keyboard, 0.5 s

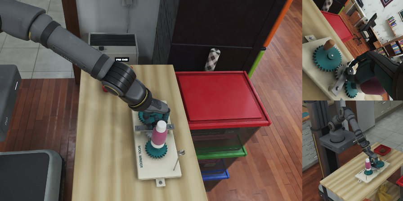R 75 616 439, 2 99 -11, 98 0 19, 8, tips 7 24 104, 17 54 105, 6 36 58. Base. Camera 673, 8 76 65, 99 -10 0

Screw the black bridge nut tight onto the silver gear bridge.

> e20 x8 thumb 3 -1 0 middle 0 0 -2
